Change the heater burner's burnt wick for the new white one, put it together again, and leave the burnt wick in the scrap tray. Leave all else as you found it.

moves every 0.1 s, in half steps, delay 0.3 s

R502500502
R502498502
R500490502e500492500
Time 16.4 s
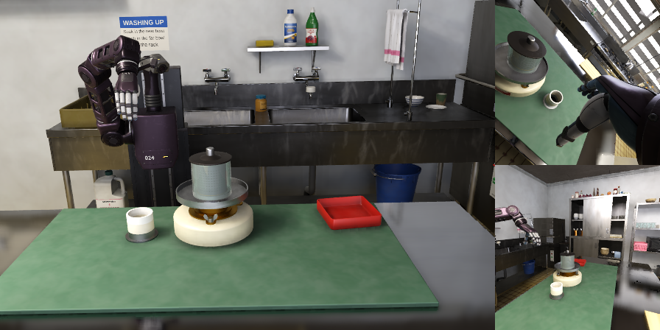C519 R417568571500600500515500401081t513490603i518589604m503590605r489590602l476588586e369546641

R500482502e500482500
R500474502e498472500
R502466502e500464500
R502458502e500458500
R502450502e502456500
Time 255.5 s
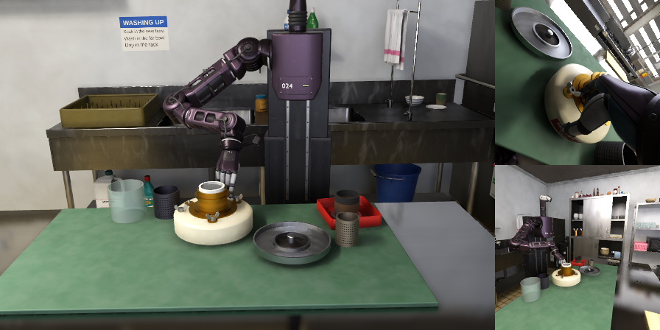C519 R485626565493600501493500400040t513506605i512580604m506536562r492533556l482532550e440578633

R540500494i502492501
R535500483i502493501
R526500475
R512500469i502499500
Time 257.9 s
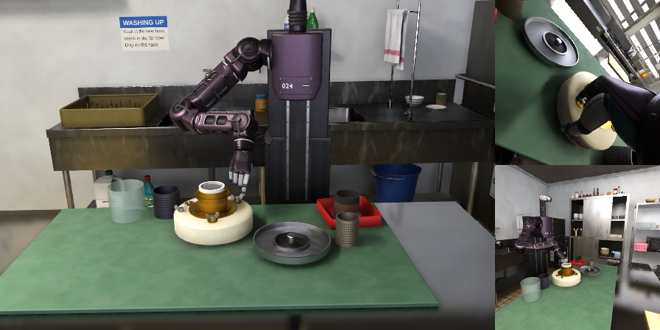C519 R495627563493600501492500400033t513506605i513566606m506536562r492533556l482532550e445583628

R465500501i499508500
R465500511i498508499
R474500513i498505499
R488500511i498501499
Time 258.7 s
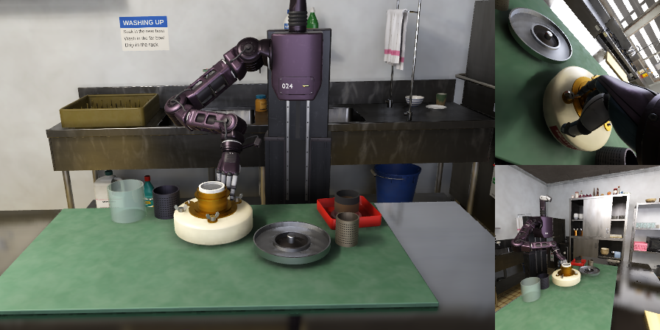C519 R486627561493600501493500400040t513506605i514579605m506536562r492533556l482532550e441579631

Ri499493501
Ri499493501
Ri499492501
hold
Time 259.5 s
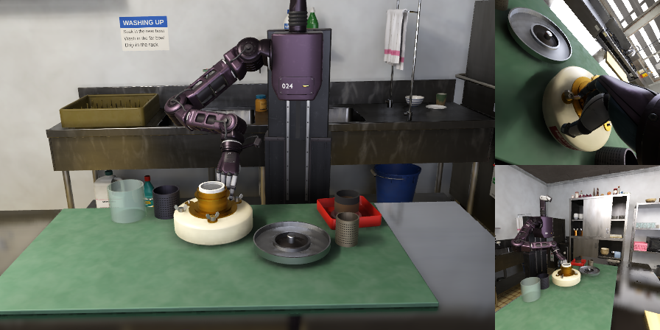C519 R486627560493600501493500400038t513506605i512575605m506536562r492533556l482532550e441579631

R500500508i500492500
Ri500491500
hold
Ri500490500
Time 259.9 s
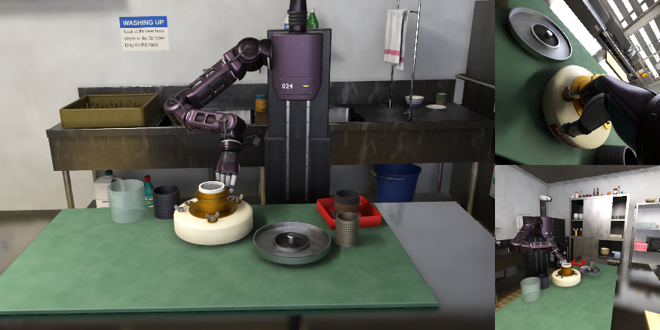C519 R485627561493600501493500400038t513506605i512575605m506536562r492533556l482532550e441579632

R504500501
R511498492i500491501
R511484492t500511500i500498500
R507462497i501502500
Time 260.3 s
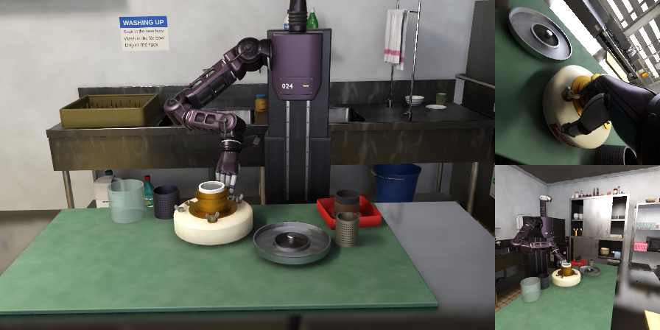C519 R485627561493600501493500400037t513506605i512575605m506536562r492533556l482532550e441579632

R500440498t500510500e487470486
R493424495500502500500t500498500i500497500e478450480
R473430485500506498500t500501500i500490500m500500499r500500498l501501499e470434481
R445446470500510498500t500503500i500488500m499500500r500501500l501500500e468434492
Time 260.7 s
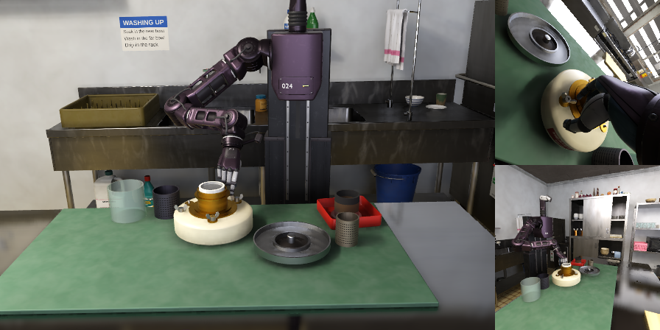C519 R486622560493600501492500400028t513514605i513572605m506536562r492533556l482532550e441578630

R425474458499512496500t500504500i500493500e475452507
R413496452499514494500t500504500i500495500m500500501r500500501l500500501
R407510451499514494500t500504499i500496499
R407514451499514496500t500508498i501491498m500500498r500500498l500500499
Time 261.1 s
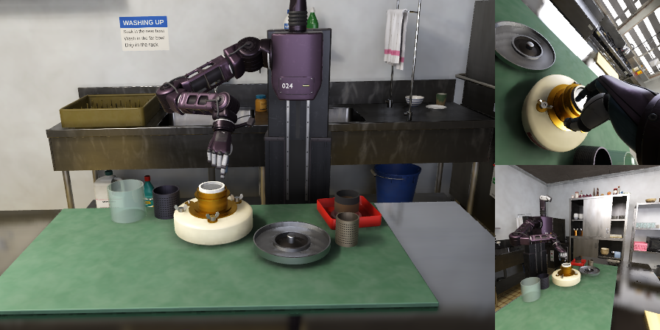C519 R478609555494600501488500401021t513516605i513563605m505536562r492534555l482533549e436567626

R412520454499514496500t500503499i500497499m500501500r500500499l499500500
R423528458497514496500t500505499i500495499m500500499r500500498l500500499
R447538469498510498500t499496501i499504501m500500502r500500501l500500501
R477546488t500496501m500500501
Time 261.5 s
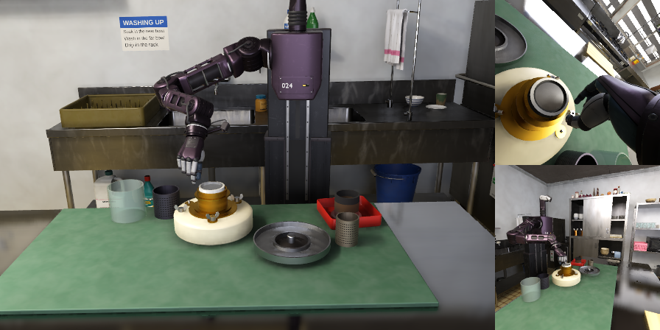C519 R459611545499600501478501403011t513523604i513556604m505536561r492534555l482533549e434563628

R498538498
R502518502
hold
hold
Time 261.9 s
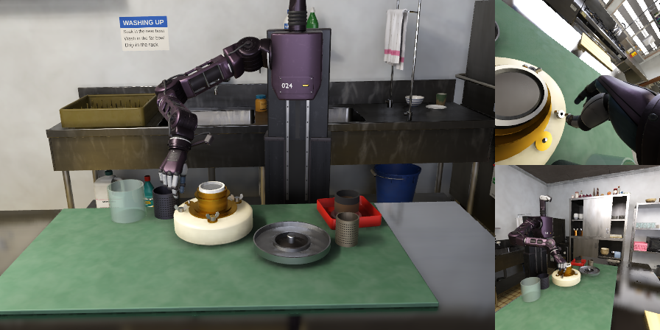C519 R450619540501600501472501404015t513521604i512559605m505536562r492534555l482533550e435565626

R502502502
R504518501
R508534500t500504500i500496500
R506542501i501497500
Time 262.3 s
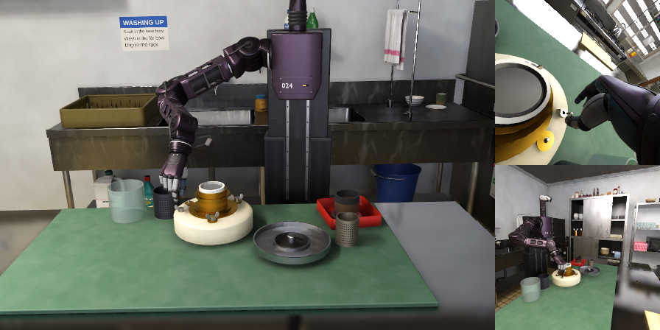C519 R450621540500600500472500404016t513519604i512560605m505537562r492534555l482533550e436566626

R504538501t500503500i500497500
R502524502t500504499i500497499
Rt499500500i500499500
Rt500503499i500497499
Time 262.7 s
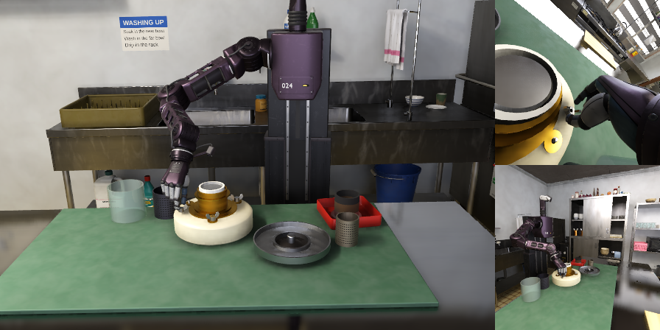C519 R450628540500600500472500404012t513523604i513557605m505537562r492534555l482533550e437569626

Rt500507499i501494499m500500498r500500498l500500498
Rt501511497i501490497m500500497l501500498
Rr500500497
Rt501508498i501492498m500500497l501501498
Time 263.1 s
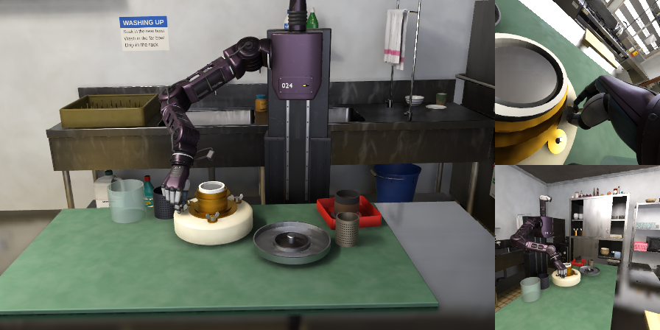C519 R451630540500600500472500404009t513525604i513555604m505537562r492534555l482533550e438570626

Rr500500498
R502498502m500500497r500500498l500500498
Rt500508498i501492498r500500498l500500498
Ri501491498m500500497r500500498
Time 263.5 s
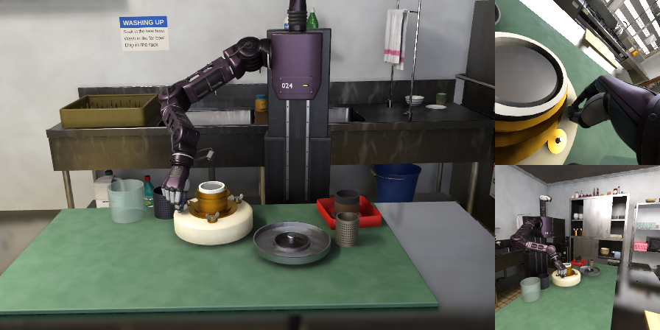C519 R450630540500600500472500404003t513529603i513552604m505537559r492534553l483533547e438570626

R502492502
R502478502t501510497m500500498r500500498l500500498
R504470509t501511497i501490497m500501498r500500498
R510472522
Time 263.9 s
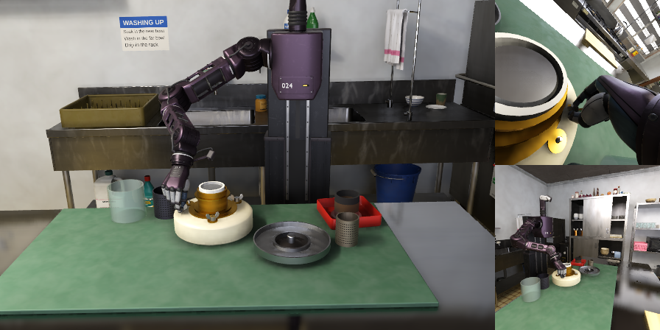C519 R451629540500600500472500404003t513528604i513551605m506537555r492534550l482533545e438570626

R515482538
R519494545i502489496r499501499l500501499
R517500544
R515506538
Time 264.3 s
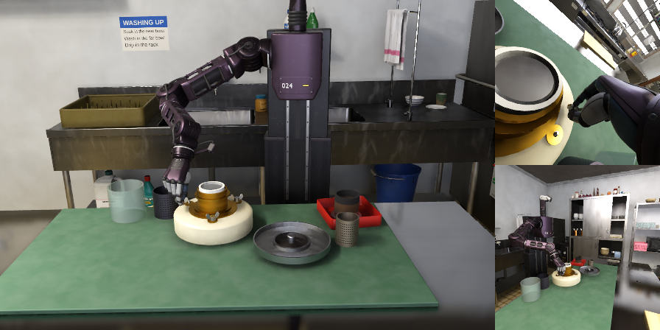C519 R452624543500600500472500404003t513529604i513552605m506538553r492534548l482533544e436568628

R511506526
R507504513
Rr500501499l500501500
hold
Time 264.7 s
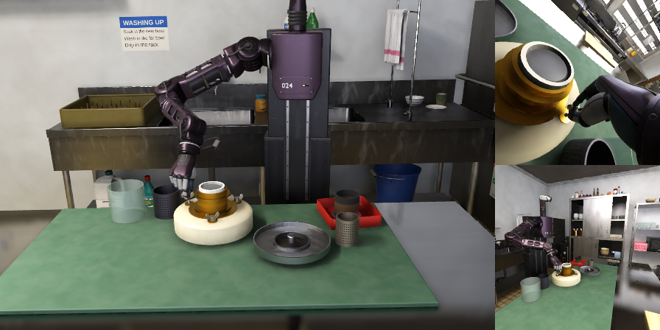C519 R455625552500600500472500404003t512529604i513551605m506538553r491535548l482534543e433566634

hold
R502500500
R502502500500502500500
R502504500
hold
R502504502
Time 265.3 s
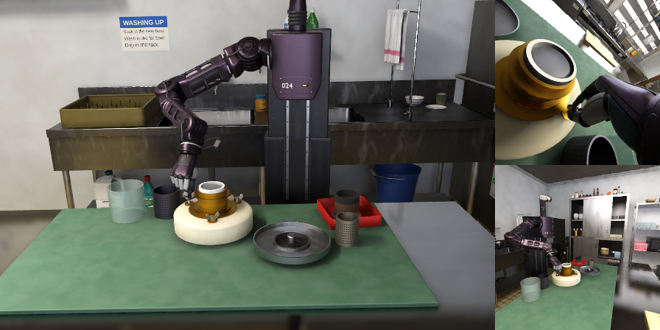C519 R455625552500600500472500404003t512529604i513551605m506538553r491536547l482535543e433566635

R502506502
R502508500
R502508500
hold
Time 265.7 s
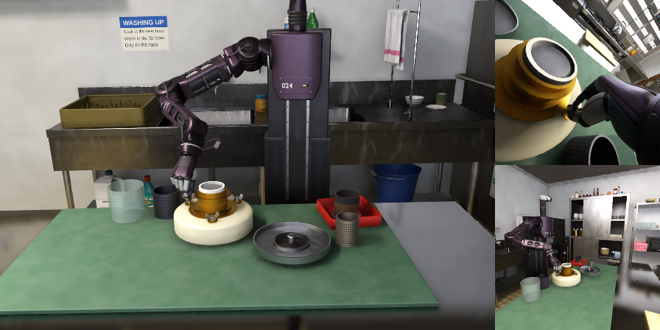C519 R455626552500600500471500404003t512529604i513551605m506538553r491536547l482535543e433567635

hold
hold
Rt501505499i501495499
Rt500499500i500499500
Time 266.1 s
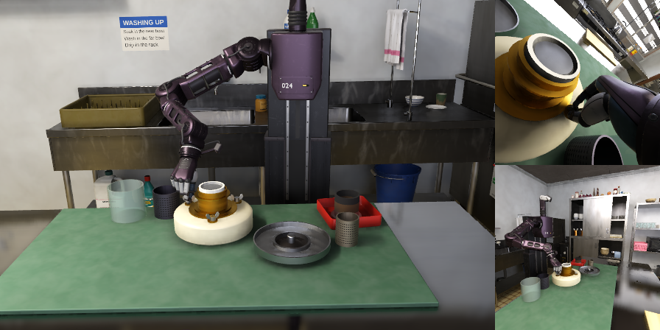C519 R455628552500600500471500404004t512528604i513552605m506538553r491536547l482535543e434568635

Rt500498500i500502500
Rt500496500i500504500
Rt500488500i500511500m500500502r500500501l500500501
Rt500479500i499522500m500499505r500499505l500498504
Ri499517500m500500505r500499504l500499503
Rm500500505l501498504
Ri500502500m500500504r500498503l500500502
Rm500499504
